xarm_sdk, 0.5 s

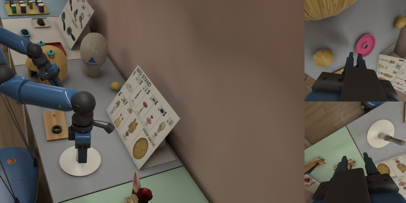R 466 -472 983, 1 0 -100, 3 100 0, 51. L 371 132 834, 48 -6 -87, 86 -15 49, 14. Base. Camera 424 -1248 1826, 25 76 -60, 97 -20 15
right.set_servo_cartesian([465.9, -471.8, 982.9, -179.9, 0.4, 178.5])
right.set_gripper_position(457)
left.set_servo_cartesian([371.4, 131.7, 834.4, 150.8, -1.3, 80.6])
left.set_gripper_position(128)
base.move(0.0, 0.0, 0.0)

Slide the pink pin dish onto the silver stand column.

right.set_servo_cartesian([465.3, -482.8, 983.2, -179.7, -0.1, 178.1])
left.set_servo_cartesian([378.9, 130.8, 821.0, 149.8, -0.2, 82.1])
